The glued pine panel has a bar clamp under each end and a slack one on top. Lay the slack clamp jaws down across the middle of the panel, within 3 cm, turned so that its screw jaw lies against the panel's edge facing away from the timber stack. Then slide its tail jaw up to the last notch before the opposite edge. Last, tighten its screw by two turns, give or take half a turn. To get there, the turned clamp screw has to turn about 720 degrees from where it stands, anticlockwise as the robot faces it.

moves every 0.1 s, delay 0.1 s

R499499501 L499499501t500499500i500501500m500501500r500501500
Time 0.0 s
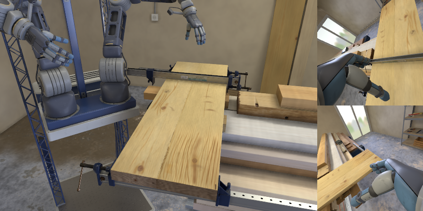C529 R427553439575549545536527411081t513490603i518589604m503590605r489590602e366520521 L539575546500600500451500587081t513510603i518411604m503411605r489410602e450533588

L499500501500499500500t500489501i500512501m500512500r500512500
L499500500500498501500i500514501
L500501498501494502500t500486501i500513501m500512500r500512500
L501503496503489504500t500488500i500511500m500512500r500512500
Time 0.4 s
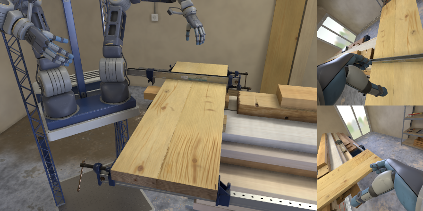C529 R427553439574549545536527411081t513490603i518589604m503590605r489590602e365520521 L539575546499600500449499586066t513501604i518423605m503421605r489421602e450532587

L501506493505481506500t500495500i500502500m500501500r500507500
L501508489506473508500t501481498i500510499m500505499r500506500
R499500500 L501509487506467508500t500496500i500502500m500502500r500503500
L501510487507463508500t501481497i500512499m500508499
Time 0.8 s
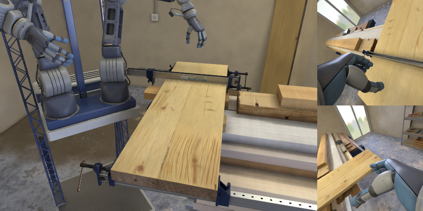C529 R427553439574549545536527411081t513490603i518589604m503590605r489590602e365520521 L539578542488599506424487564044t513486604i518432605m503428605r490430602e448525573

L501511487507460507500t499505500i500499500m500504500
L501512487506459504500
L501512487506460502500
L500511487506460500500
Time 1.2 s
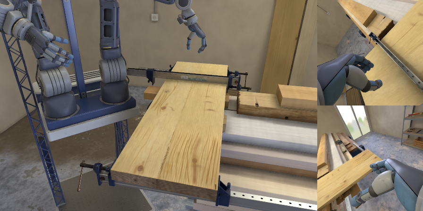C529 R427553439574549545536527411081t513490603i518589604m503590605r489590602e366520521 L539584536476597505403476509041t512486604i518434605m503433605r490431602e446518547

L500510486506460498500
L500510487505460496500
L499511487505461494500
L499511487505462492500
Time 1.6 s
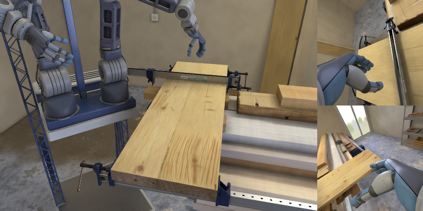C529 R427553439574549545536527411081t513490603i518589604m503590605r489590602e366520521 L540589530478598499415481451044t512489604i518433605m503433605r490431602e449517538

L499510487505465490500
L499509488504468490500
L499508490503474491500
L499506492502481492500
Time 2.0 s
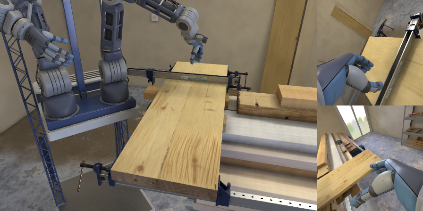C529 R427553439574549545536527411081t513490603i518589604m503590605r489590602e366520521 L540593524493600499447495415044t512489604i518433605m503433605r490431602e453519527

L499503496501488494500
L499501499500494497500e500502491
L499500500500497499500
L499499500500499500500
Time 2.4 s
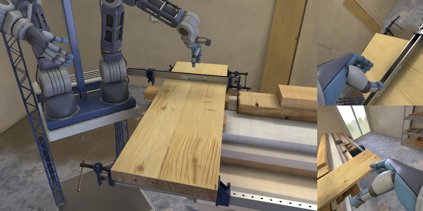C529 R427553439574549545536527411081t513490603i518589604m503590605r489590602e366520521 L540595522500600500461500408044t512489604i518433605m503433605r490431602e455520522

hold
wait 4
L499499502
hold
L499499502
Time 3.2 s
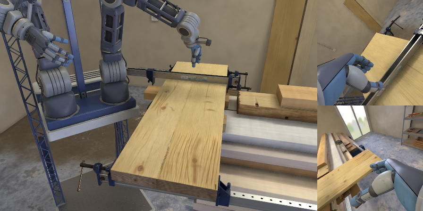C529 R427553439574549545536527411081t513490603i518589604m503590605r489590602e366520521 L540595522500600500462500408044t512489604i518433605m503433605r490431602e455520521

hold
hold
L499502501t501495500i500505500m500505500r500505500
L499505501
L500513502i500505500r500505500
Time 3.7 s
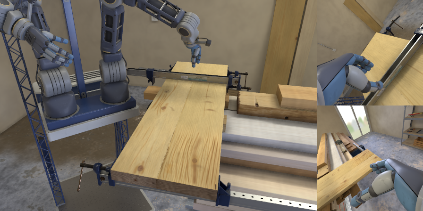C529 R427553439574549545536527411081t513490603i518589604m503590605r489590602e366520521 L540595522500600500462500408040t512487604i518435605m503435605r490434602e455520521

L501521502t500496500m500501500r500503500
L500525502t501487498i500507499m500503500
L500524501t500497500i500503500m500501500
L500521501t501489498i500507499m500504500
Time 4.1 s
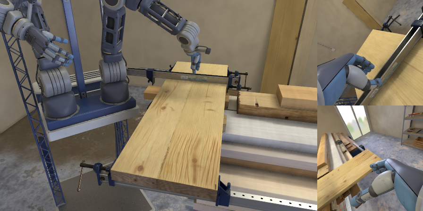C529 R427553439574549545536527411081t513490603i518589604m503590605r489590602e366520521 L540605522500600500462500408026t513478604i518441605m504438605r490438602e457521517

L499518501t499506501i500497500m500500501
L499512501m500499500
L499506502t499507501
Lt500503501m500499500
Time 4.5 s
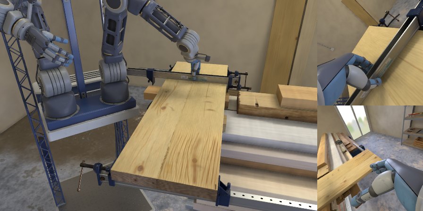C529 R427553439574549545536527411081t513490603i518589604m503590605r489590602e366520521 L540612522500600500462500408029t513481604i518440605m504439605r490438602e459523512

Lt500501500
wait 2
Lt500495500i500504500m500505500r500505500
hold
Lm500505500r500505500
Lt500496500i500504500m500505500r500505500
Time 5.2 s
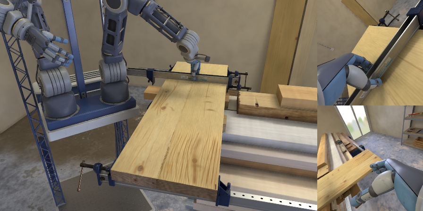C529 R427553439574549545536527411081t513490603i518589604m503590605r489590602e366520521 L540612522500600500462500408026t513480604i518442605m504442605r490441602e460523512

Lt500496500m500505500r500505500
Lt500501500i500504500m500505500r500506500
L500500501t500501500i500504501m500505500r500506500
Lm500505500r500506500
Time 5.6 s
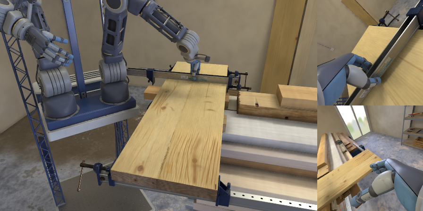C529 R427553439574549545536527411081t513490603i518589604m503590605r489590602e366520521 L540612522500600500462500408019t513478605i518446605m504447605r490447602e459523512

Li500505500m500506500r500506500
Li500507500m500500499r500506500
Lt500494499i500504499m500502499r500502499
Lt501484496i500507497m500503498r500503499
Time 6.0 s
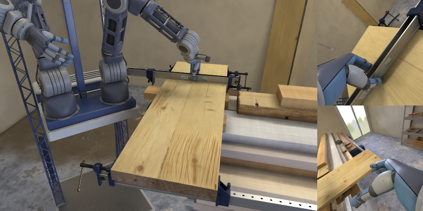C529 R427553439574549545536527411081t513490603i518589604m503590605r489590602e366520521 L540612522500600500462500408017t512480605i518450606m503451606r489453603e460523512

Lt502476492i499510495m500506497r500504498
Lt502475491i499512494m500507497r501504499
L499499501i499513495r501504498
hold
hold
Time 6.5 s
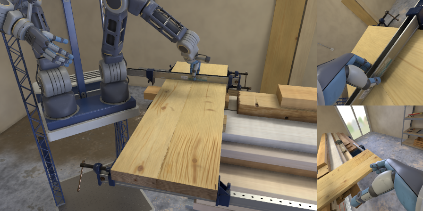C529 R427553439574549545536527411081t513490603i518589604m503590605r489590602e366520521 L540612522500600500462500408014t513477604i517450605m503452605r489454603e460523512

Lt502477492m501507497
hold
L500497501
L501494501
L504486500
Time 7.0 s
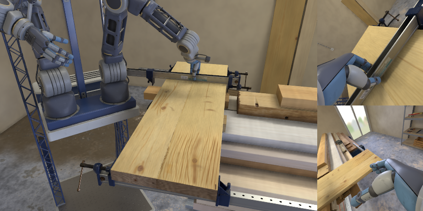C529 R427553439574549545536527411081t513490603i518589604m503590605r489590602e366520521 L540612522500600500462500408014t513477604i518450606m503452605r489454602e460523512

L508475499
L511465498
L513460497
L513460497
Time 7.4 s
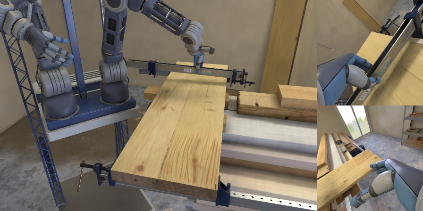C529 R427553439574549545536527411081t513490603i518589604m503590605r489590602e366520521 L545601521500600500462500408014t514477604i518450606m504452605r490455602e459522514

L512463498t499477492r500502499
L509471499
L506482500
L502491500
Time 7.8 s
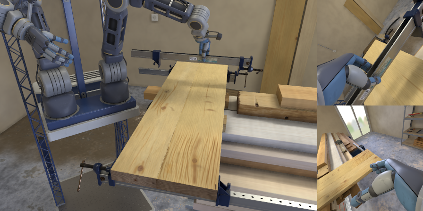C529 R427553439574549545536527411081t513490603i518589604m503590605r489590602e366520521 L549588520500600500462500408014t514477604i518450606m504452605r489454602e460522515

hold
L499497501
hold
hold
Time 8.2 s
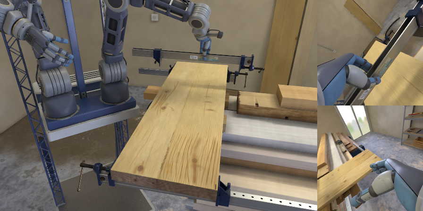C529 R427553439574549545536527411081t513490603i518589604m503590605r489590602e366520521 L550587519500600500462500408014t513477604i518450606m504452605r489454602e460522514

hold
L499498501500501500500
L499498500500502500500
L498497499500504500500
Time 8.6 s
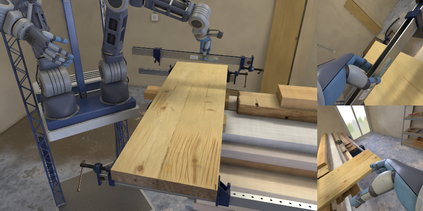C529 R427553439574549545536527411081t513490603i518589604m503590605r489590602e366520521 L550587519500600500461500408014t513477604i518450606m504452605r489454602e460522514

L497497498500507500500
L496497496500510500500
L496497494499514500500
L495498492499518500500
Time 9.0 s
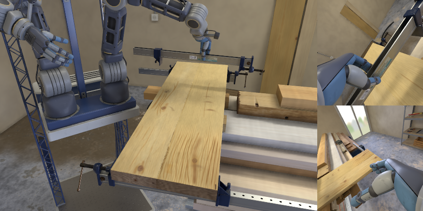C529 R427553439574549545536527411081t513490603i518589604m503590605r489590602e366520521 L549587518500600500450500413014t513477604i518450606m504452605r489454602e458521517

L493498490500522500500
L492497488500525500500
L491497486500529500500
L490498484500533500500t499477492r501503499
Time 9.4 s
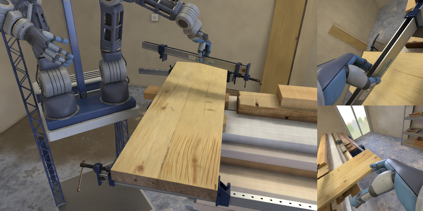C529 R427553439574549545536527411081t513490603i518589604m503590605r489590602e366520521 L546587513500600500423500436014t513477604i518450606m504452605r489454602e453519526

L490498484499535500500
L490497483499537500500
L489497482499538500500
L489498481499539500500
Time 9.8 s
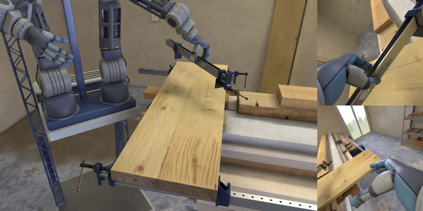C529 R427553439574549545536527411081t513490603i518589604m503590605r489590602e366520521 L542587505500600500401500484014t513477604i518450606m504452605r490454602e447517538

L489499482500539500500
L489499482500539500500
L489499482500538500500e511503520
L490499482500537500500
